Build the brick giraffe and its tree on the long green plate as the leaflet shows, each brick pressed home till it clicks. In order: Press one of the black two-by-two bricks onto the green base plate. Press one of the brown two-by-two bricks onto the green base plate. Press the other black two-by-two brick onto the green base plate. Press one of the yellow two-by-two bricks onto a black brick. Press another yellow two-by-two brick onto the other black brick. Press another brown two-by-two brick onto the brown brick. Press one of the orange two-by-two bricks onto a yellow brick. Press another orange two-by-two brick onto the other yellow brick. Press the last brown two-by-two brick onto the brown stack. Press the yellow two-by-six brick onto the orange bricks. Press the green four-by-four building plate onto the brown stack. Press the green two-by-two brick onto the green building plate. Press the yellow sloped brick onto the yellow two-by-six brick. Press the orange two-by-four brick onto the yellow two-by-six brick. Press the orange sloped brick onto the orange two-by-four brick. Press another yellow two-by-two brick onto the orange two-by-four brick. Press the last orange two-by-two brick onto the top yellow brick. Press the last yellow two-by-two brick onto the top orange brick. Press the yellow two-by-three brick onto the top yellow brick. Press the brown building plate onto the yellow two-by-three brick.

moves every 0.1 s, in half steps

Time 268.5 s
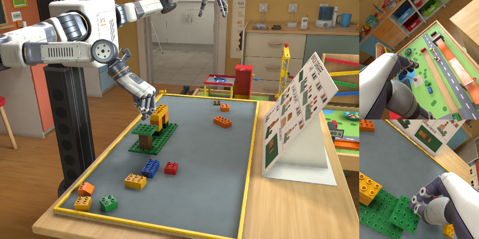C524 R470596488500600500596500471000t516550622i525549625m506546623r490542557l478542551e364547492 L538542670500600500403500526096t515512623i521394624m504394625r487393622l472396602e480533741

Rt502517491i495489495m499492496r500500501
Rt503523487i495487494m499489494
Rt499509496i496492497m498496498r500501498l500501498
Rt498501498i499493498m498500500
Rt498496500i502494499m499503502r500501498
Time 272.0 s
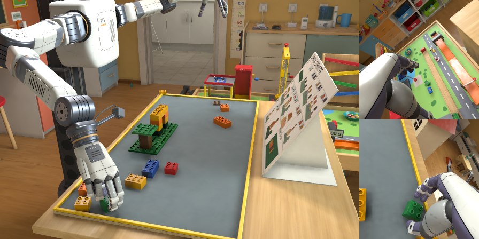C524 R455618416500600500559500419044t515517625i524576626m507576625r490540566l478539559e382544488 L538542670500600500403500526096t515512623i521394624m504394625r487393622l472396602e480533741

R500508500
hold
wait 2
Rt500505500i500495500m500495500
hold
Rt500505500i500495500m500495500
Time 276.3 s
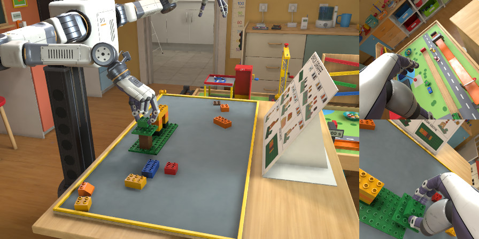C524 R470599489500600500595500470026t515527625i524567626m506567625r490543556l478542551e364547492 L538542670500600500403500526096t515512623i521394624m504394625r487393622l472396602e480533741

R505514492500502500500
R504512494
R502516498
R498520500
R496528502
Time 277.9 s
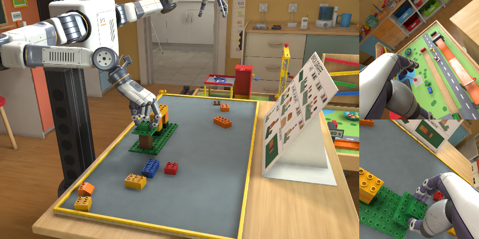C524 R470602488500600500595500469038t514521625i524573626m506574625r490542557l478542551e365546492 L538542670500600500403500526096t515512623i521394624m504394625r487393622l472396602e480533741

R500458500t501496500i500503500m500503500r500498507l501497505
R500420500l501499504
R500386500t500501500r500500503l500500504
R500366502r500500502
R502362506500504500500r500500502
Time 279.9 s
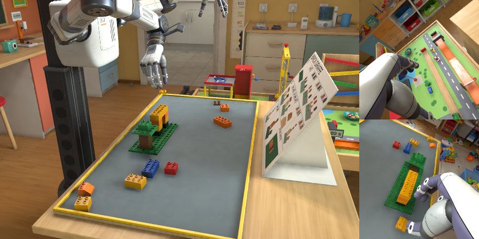C524 R481587544522597490462499407045t515517625i524576626m506577625r490541566l479539560e441513510 L538542670500600500403500526096t515512623i521394624m504394625r487393622l472396602e480533741

R500616504e543562511
R500578504500500500500
R500544504
R500516502
hold
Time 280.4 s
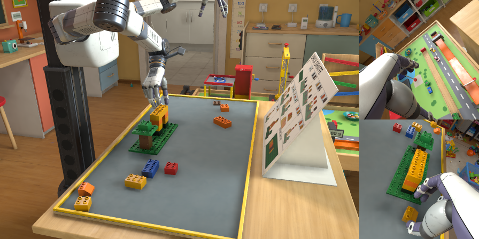C524 R481609545522597490459500409045t515517625i524576626m506577625r490541566l479539560e448523512 L538542670500600500403500526096t515512623i521394624m504394625r487393622l472396602e480533741

hold
hold
hold
R500520498500498500500
R498538496500496500500
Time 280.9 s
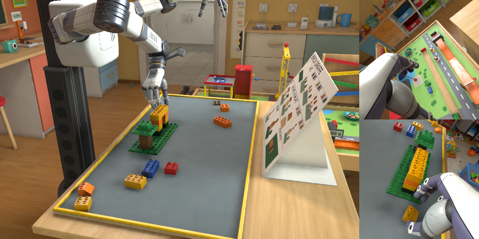C524 R481611544522597490460500408045t515517625i524576626m506577625r490541566l479539560e448523512 L538542670500600500403500526096t515512623i521394624m504394625r487393622l472396602e480533741

R496550494
R498546496
R500534498
R500522502
hold
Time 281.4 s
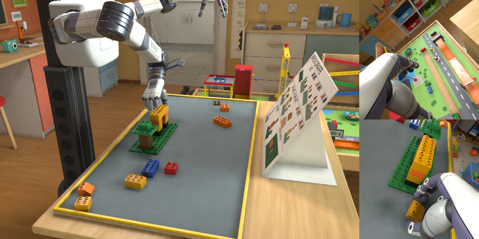C524 R481619544522597490461500408045t515517625i524576626m506577625r490541566l479539560e450529512 L538542670500600500403500526096t515512623i521394624m504394625r487393622l472396602e480533741

hold
hold
Rt500505500i500494500m500495500
hold
R500500498t500505500i500494500m500495500
Rt500505500i500494500m500495500
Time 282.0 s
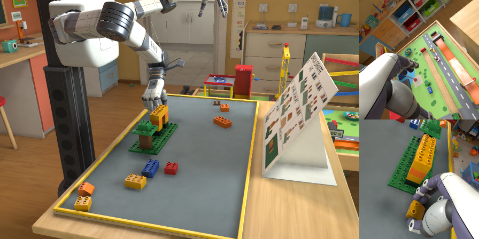C524 R481620544522597490461500408034t515522625i524570626m506571625r490541566l479539560e450529512 L538542670500600500403500526096t515512623i521394624m504394625r487393622l472396602e480533741

Rt500504500i500494500m500495500
Rt500505500i500494500m500495500
Rt500500499i500499499m500495500
Rt501507498i499495498m500498499
Rt502520495i499489497m500493497r500500497l500500498
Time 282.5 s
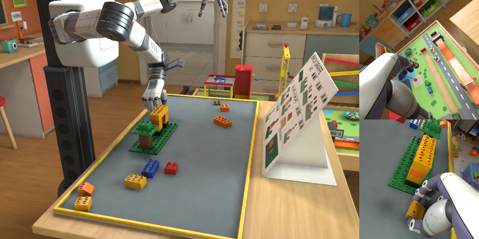C524 R481620543522597490461500408028t515523624i524566625m506567625r490541566l479539560e450529512 L538542670500600500403500526096t515512623i521394624m504394625r487393622l472396602e480533741

Rt503533489i498484495m500488494
Rt504535487i498482494m500486494r500500497l501500497
R500500502m499485494r500500497
Ri497481494l501501497
Rr500500497
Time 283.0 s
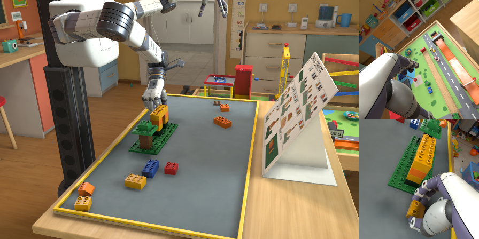C524 R481620544522597490461500408026t515526624i525566626m506566625r490541561l479540556e450529512 L538542670500600500403500526096t515512623i521394624m504394625r487393622l472396602e480533741

R500498500r500500497l500500498
R500484500l500500498
R502466500500504500500r500501497l500500498
R508456499500522500500
R514458497500542500500r500501498l500501498
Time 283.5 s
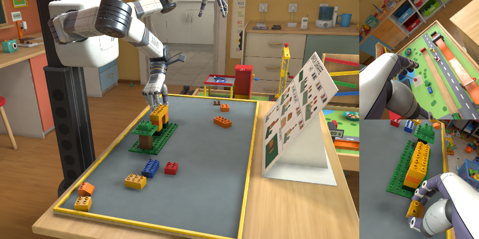C524 R482613543521597488452500412026t515526624i525566626m506566625r490541558l479540553e449527512 L538542670500600500403500526096t515512623i521394624m504394625r487393622l472396602e480533741

R522476496500560500500e513498513
R528496494500568500500e521508519
R528510494500572500500r499501499l500501499
R526516494500572500500
R524522494500566500500
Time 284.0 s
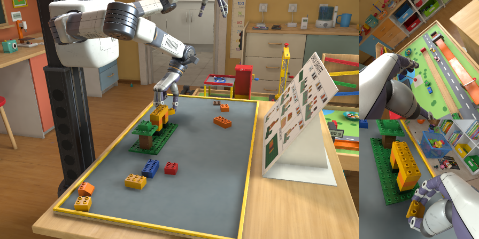C524 R487613542513597479415500448026t515526624i525566626m506566625r490542556l478542551e453530516 L538542670500600500403500526096t515512623i521394624m504394625r487393622l472396602e480533741

R524530494500556500500
R520528495500532500500
R514524497
R506518498500502498500
R502516498
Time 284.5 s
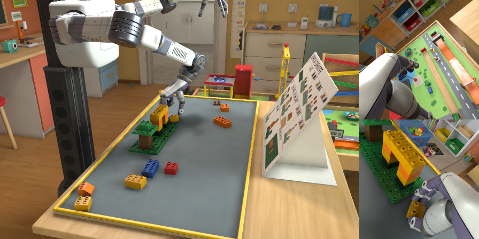C524 R491619541506597477404500472026t515526624i525566626m506566625r489542556l478542551e456536518 L538542670500600500403500526096t515512623i521394624m504394625r487393622l472396602e480533741

R500510500
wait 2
Rt502518495i498490497m500492497
Rt499500500i500499500m500499500
Rt500498500i500502500m500502500
Rt500496500i500504500m500504500
Rt500491500i500511500m500511500r500499502l500499501
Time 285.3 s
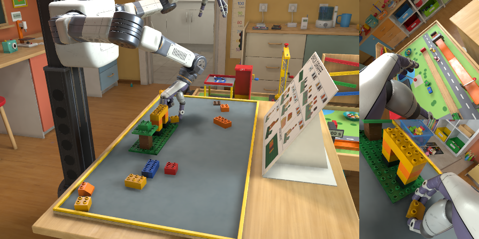C524 R491620541507597477404500472033t514522624i524569626m506570625r489542556l478542551e457537518 L538542670500600500403500526096t515512623i521394624m504394625r487393622l472396602e480533741

R500500500i499510499r501497503l501497503
Rt501496500i499506499m500505500r500499506l500499504
Rt501500500r500499504l501499503
Ri500499500r500500503l500501504
R500498500t500501500m500499500r500500502l501499504
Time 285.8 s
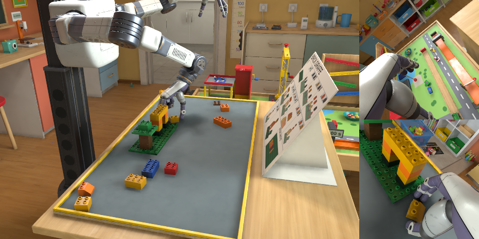C524 R491620541507597477404500472046t515516624i524577625m506577625r490540562l478540556e457537518 L538542670500600500403500526096t515512623i521394624m504394625r487393622l472396602e480533741

R500496500t500501500r500500502l501499504
Rr500500502
R500488500r500500502
R500470500r500500502
R500454496514500505500
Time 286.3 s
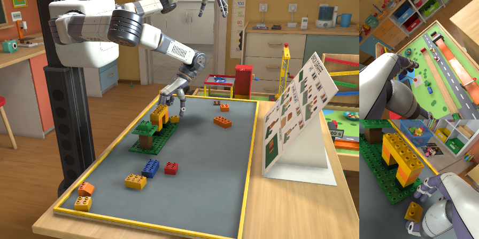C524 R491616541507597477404500472044t515517624i524576625m506576625r490540565l479539560e456535518 L538542670500600500403500526096t515512623i521394624m504394625r487393622l472396602e480533741

R503446492535500510500
R503454490541500513500
R500474494530500508500
R500494498514500505500
hold
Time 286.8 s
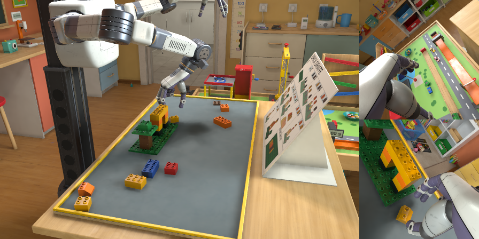C524 R491609540500600500404500472044t515517624i524576625m506576625r490540566l479539560e450533512 L538542670500600500403500526096t515512623i521394624m504394625r487393622l472396602e480533741

hold
R500500500
hold
R500504500
R500520500500496500500
R500540500500492500500
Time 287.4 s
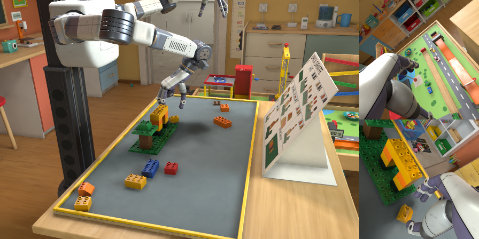C524 R491609540500600500404500472044t515517624i524576625m506576625r490540566l479539560e451534512 L538542670500600500403500526096t515512623i521394624m504394625r487393622l472396602e480533741

R500550498500492500500
R500548500
R500538500
R500522500
R500510500
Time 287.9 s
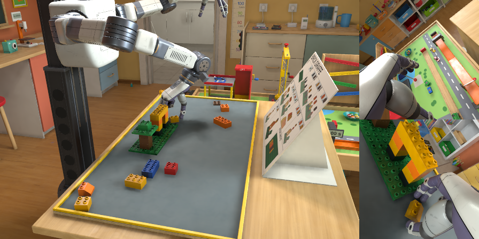C524 R491620540499600500405500468044t515517624i524576625m506576625r490540566l479539560e452539514 L538542670500600500403500526096t515512623i521394624m504394625r487393622l472396602e480533741

hold
hold
hold
Rt500505500i500495500m500495500
hold
R498500500t500505500m500495500
